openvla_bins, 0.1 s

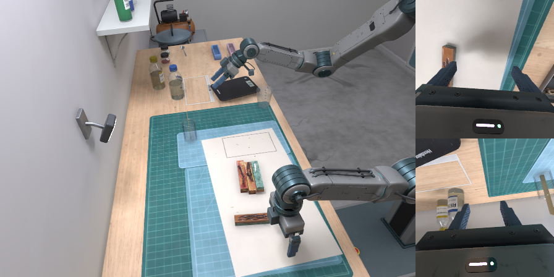R 31 -255 1308, -69 59 42, 7 63 -78, 60. L 206 260 801, 8 75 66, 20 63 -75, 110. Camera 1714, -7 -75 -66

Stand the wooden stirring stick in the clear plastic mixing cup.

122 138 114 128 126 129 139 128 128 128 128 128 128 255
